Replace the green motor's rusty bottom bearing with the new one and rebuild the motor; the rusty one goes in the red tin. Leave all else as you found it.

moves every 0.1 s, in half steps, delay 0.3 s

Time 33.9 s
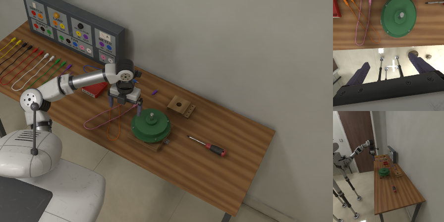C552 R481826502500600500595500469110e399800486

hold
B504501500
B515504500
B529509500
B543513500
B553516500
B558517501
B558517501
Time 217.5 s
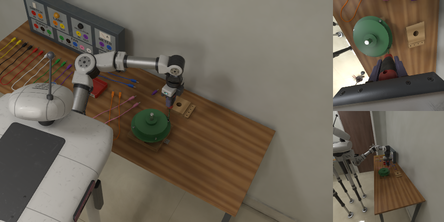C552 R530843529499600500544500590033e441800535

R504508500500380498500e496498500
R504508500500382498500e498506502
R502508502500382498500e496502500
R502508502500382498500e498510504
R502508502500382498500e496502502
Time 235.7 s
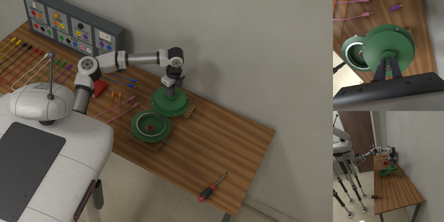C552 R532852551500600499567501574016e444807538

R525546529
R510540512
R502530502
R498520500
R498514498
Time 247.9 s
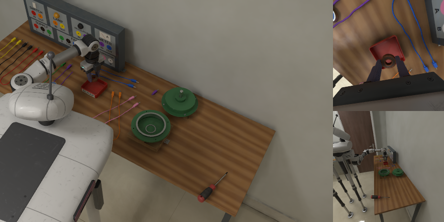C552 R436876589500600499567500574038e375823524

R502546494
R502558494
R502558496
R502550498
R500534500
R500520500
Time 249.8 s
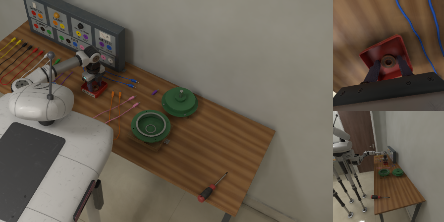C552 R437893588500600499567500574048e373831524

R438458503
R414470504
R396482502
R390486502
R388486505
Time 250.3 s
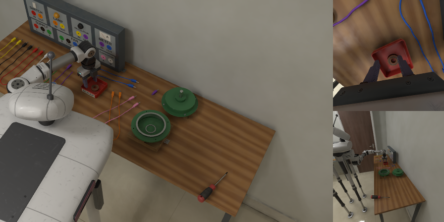C552 R430884588500600500568500574056e370827520

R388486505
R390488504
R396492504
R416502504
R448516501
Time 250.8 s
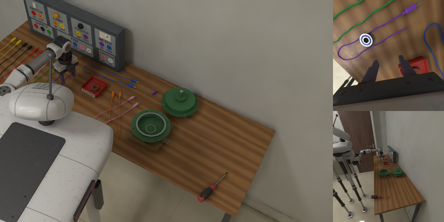C552 R402880589501600500568500574056e360825509

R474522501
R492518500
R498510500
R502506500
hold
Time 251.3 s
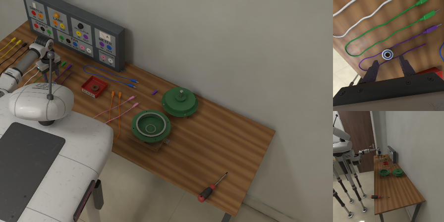C552 R383881589501600500567500574056e355827504

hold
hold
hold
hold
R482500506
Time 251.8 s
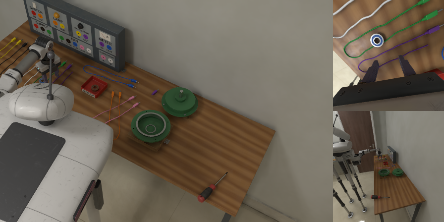C552 R383883590500600500567500574056e355827504

R462500513
R446500519
R444500521
R454500517
R470500511
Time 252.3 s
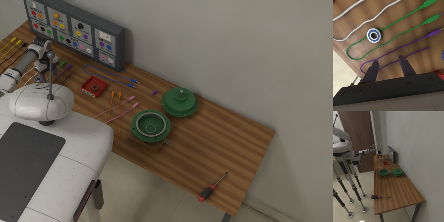C552 R380883591500600500567500574056e355827504

R486500504
hold
hold
hold
hold
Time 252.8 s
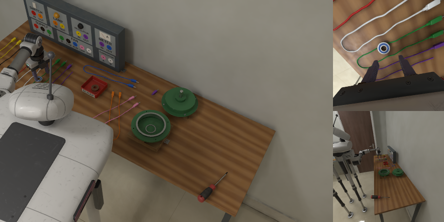C552 R370883594501600500567500574056e356828505

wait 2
R490504504
R478510510
R470520515
R468528515
R478536510
R492538504
R500532502
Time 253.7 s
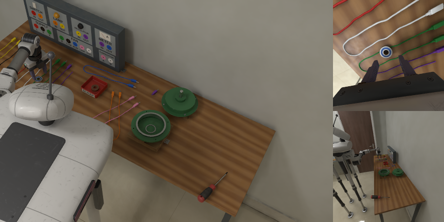C552 R366885596500600500567500574056e357829506

R500520500
R498510500
hold
R500500500
R502498500500500500460
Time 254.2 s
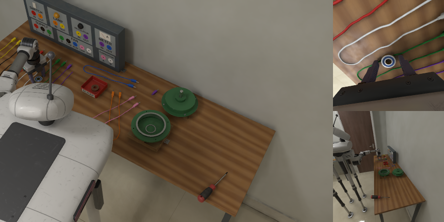C552 R363893597500600500568500574056e358833507

R500498500500500500460
R500500500500500500460
hold
R500500500500500500460
R500500500500500500490
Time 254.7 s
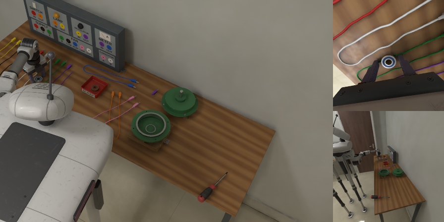C552 R363893597500600500567500574054e357833507

R500500500500500500490
R500500500500500500490
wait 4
R500482500
R502460500
R512440494
R526434485
R551446473
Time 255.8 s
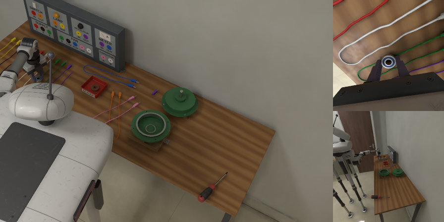C552 R363891597500600500567500574038e357833507

R577464460e488488482
R597480452e485494476
R607488448
R609490444
R611492443
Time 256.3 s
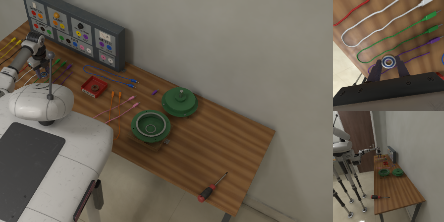C552 R376878591500600500567500574038e356826504

R611492443
R611490443
R611490443
R611490443
R611490443
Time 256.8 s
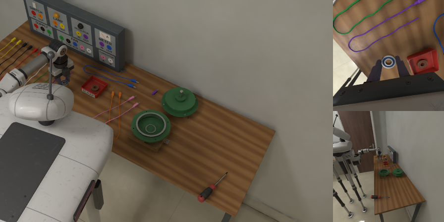C552 R404876577500600500567500574038e354823501

R611490445
R611490445
R611490443
R609490444
R609490444
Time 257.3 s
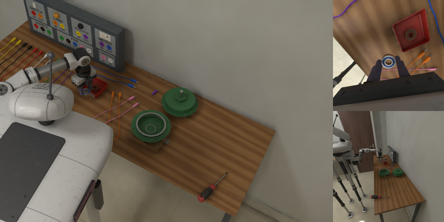C552 R433873562500600500567500574038e359819507

R609490446498500500500
R609490446
R609492446
R609492444
R609494444
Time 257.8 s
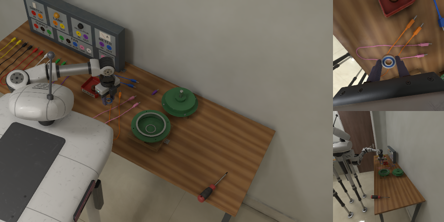C552 R461871548499600500567501574038e373814520

R609496444
R609500446
R607500446
R593506452
R575516462
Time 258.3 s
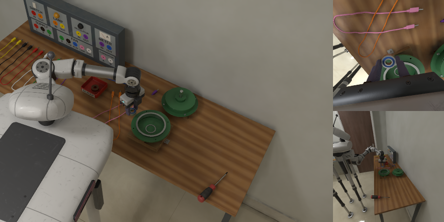C552 R490869533499600500567501574038e397809533

R547528477
R524534487
R508530496
R502520500
R500510500
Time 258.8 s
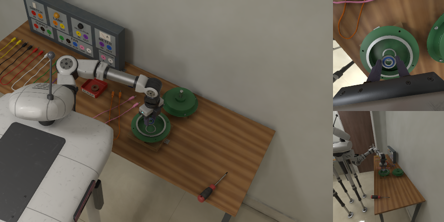C552 R509873524500600500567501574038e420808539

hold
hold
hold
hold
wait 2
R500506502
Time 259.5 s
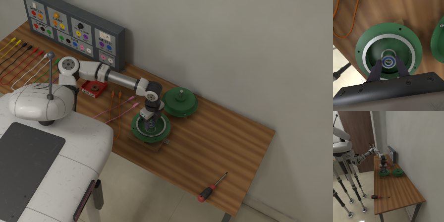C552 R509877523500600500567500574038e421810540

R500512502
R500520502
R500526500
R500524500
R500520500
R500516500
R500512500
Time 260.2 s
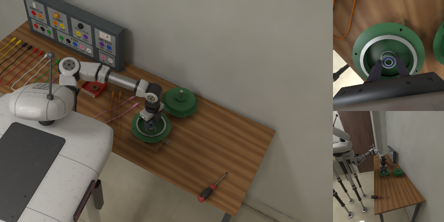C552 R509881524500600500567500574038e421812540

R500510500
R500512500
hold
R500512500
hold
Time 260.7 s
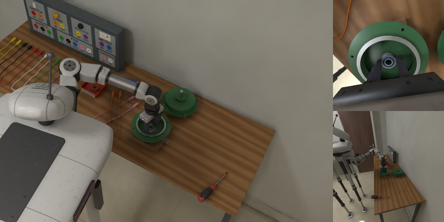C552 R509884524500600500567500574038e422813541

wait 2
R500510500
R500506500
R500502500
R500500502500500500510
R500500502500500500508
hold
R500500500
hold
R500494498
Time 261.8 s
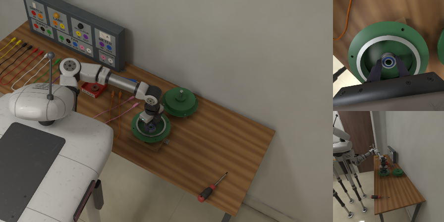C552 R510884524500600500567500574044e422813540

R500488498
R500486498
R500486498
hold
hold
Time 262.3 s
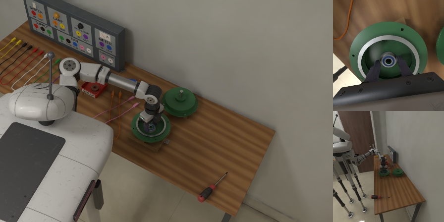C552 R509883524500600500567500574046e422813540

hold
R500500500500500500480
hold
hold
hold
hold
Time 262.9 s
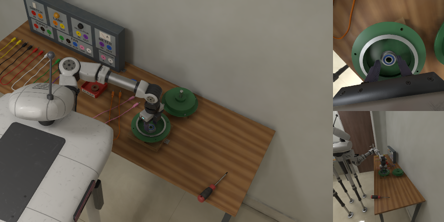C552 R509881523500600500567500574045e421812540

hold
R500502500
R500504500
R500508500
R500512500
R502516500
R502516500
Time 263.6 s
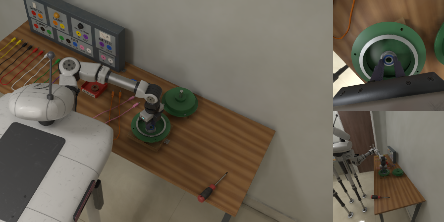C552 R509881523500600500567500574026e421812540

R500524500
R500530500
R500532500
R500532500
R500534500
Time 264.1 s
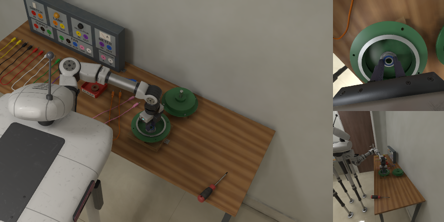C552 R510883523500600500567499574026e422813540

hold
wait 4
R500518500
R500500502
R502470504
R508438508500500500516
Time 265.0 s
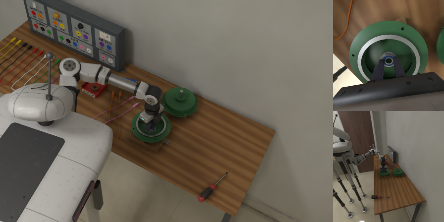C552 R510883523500600500567500574026e422813540

R520424522
R533434539
R549446559
R560456573
R566460579
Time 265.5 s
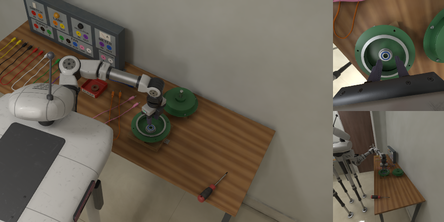C552 R512871527500600500567500574042e423809539

R568464582
R568470584
R570478584
R570488584502500498500
R566498581
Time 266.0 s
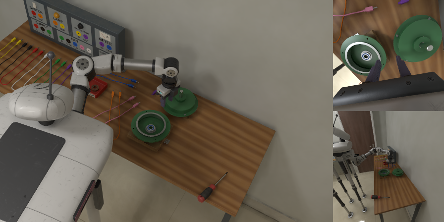C552 R528860546499600499567501574042e437807539

R549510561
R531518537
R514518520
R504516508
hold
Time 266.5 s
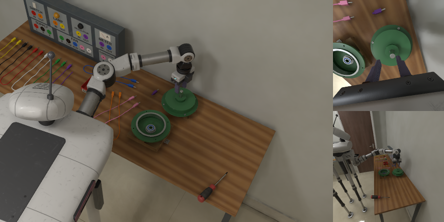C552 R543859564500600499567501574042e458811536

hold
hold
hold
hold
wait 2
R500508500
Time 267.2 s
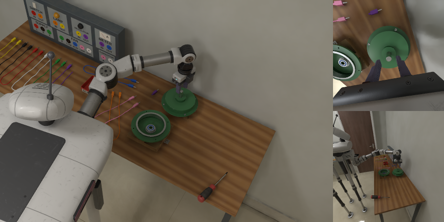C552 R544861566500600500567500574042e460813535

R500518500
R500530502
R500538502
R500540500
R500534500
R500524500
R500516500
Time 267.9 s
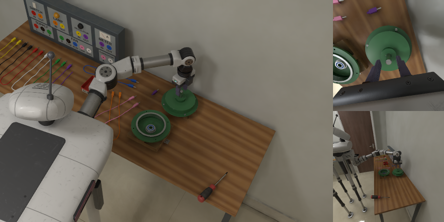C552 R544867566500600500567500574042e459815536

hold
hold
R500500500498500500460
R500500500498500500460
R500500500500500500460
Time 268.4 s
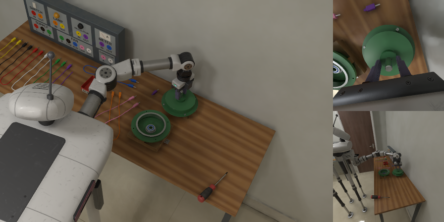C552 R544873566500600500567500574042e459818537

R500500500500500500462
hold
hold
hold
hold
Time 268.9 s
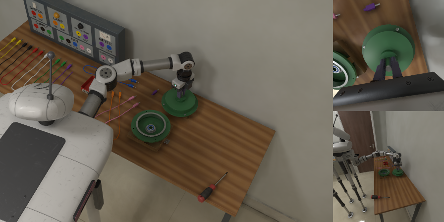C552 R545873566500600499567500574016e459818537

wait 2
R500492500
R500480500
R500460500
R498438496
R490422484502500498500
R475410471
R459418449
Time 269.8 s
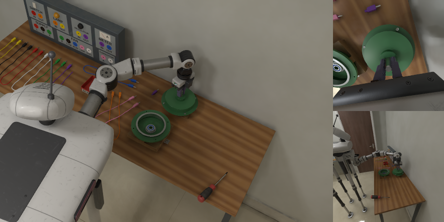C552 R544869566500600499567501574016e460817537

R444434429
R434458417
R430472416
R428482414
R426488412
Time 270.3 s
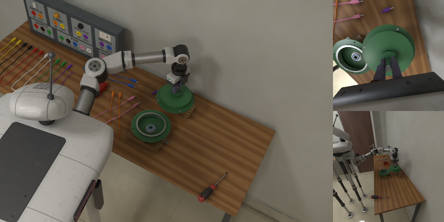C552 R535853554500600500567500574016e449807537

R428492412e432500502
R434496417e442520507
R447502435
R461508451
R477516471
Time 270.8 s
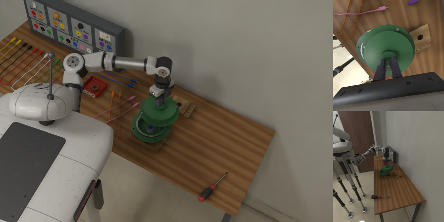C552 R517851532500600500567500574016e429802537

R492518486
R498514496
R498506498
hold
hold
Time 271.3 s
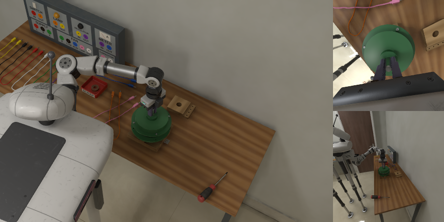C552 R510857523500600500567500574016e421806538

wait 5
R500492500
R500494500
R500498500
R498502498
R498504498
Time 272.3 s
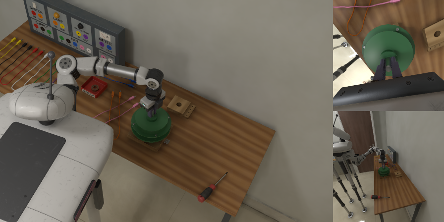C552 R510858523500600500567500574016e421807538

R498504498
R500502498
R500498500
R500494500
hold
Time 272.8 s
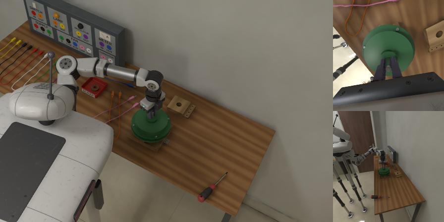C552 R510861523501600500567500574016e421808539

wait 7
R498488498
hold
hold
hold
hold
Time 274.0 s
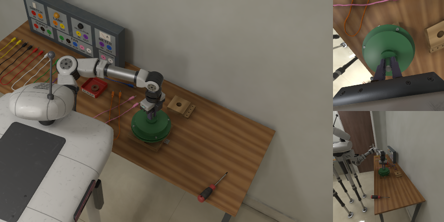C552 R510862523500600500567500574016e421809539

R500492498
R500500498
R500508498
R498504500
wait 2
R500490498500500502500
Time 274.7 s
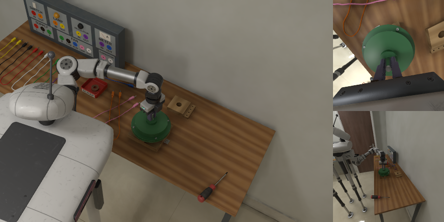C552 R510865523501600500567500574016e421809539

hold
hold
hold
hold
R498494500
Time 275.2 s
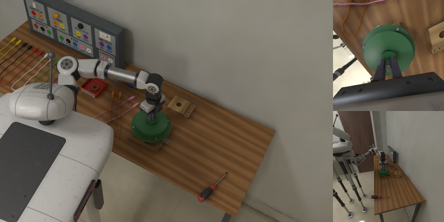C552 R510865523500600500567500574016e421810539

R498498500
R498500498
R498500498
R498500498
hold
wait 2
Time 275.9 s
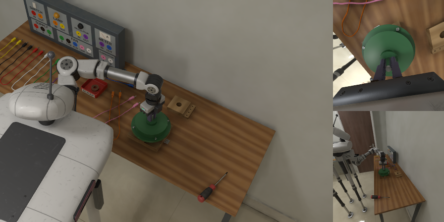C552 R510866523500600500567500574016e421810540

R500490500500500500500
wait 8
R498500500500500500526
hold
hold
hold
hold
hold
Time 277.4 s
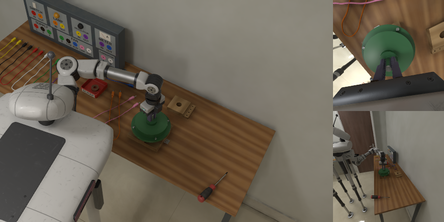C552 R510866523501600500567500574023e421810540

R500492498
R500480498
R504462496500502500500
R510442490500506500500
R521440474500516500512
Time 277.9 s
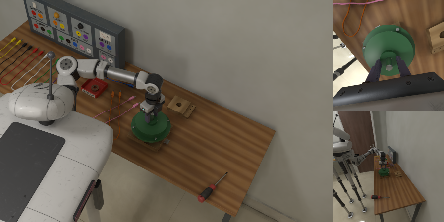C552 R510865523500600500567500574042e421810539

R539456451500528500500
R556480431500540502500
R570500416500550502500
R576516408500554500500
R576524408500554498500
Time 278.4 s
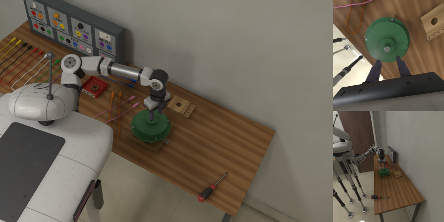C552 R515853516500600500577500563043e426805538

R576526408500554498500
R576528408500552500500
R574528408498552500500
R574528410498552500500
R574528410500554498500
